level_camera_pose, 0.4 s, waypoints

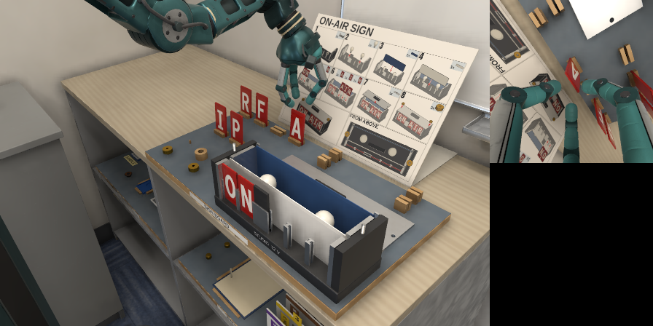R 101 414 858, 2 100 2, -93 1 36, 33, tips 0 -25 153, 22 12 153, -21 12 153. Base. Camera 555, -3 57 82, 100 6 0
R525603464502600502407501536033t500500500i500500500m500500500 B500500500

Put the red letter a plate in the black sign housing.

R526605465500600500407500536033
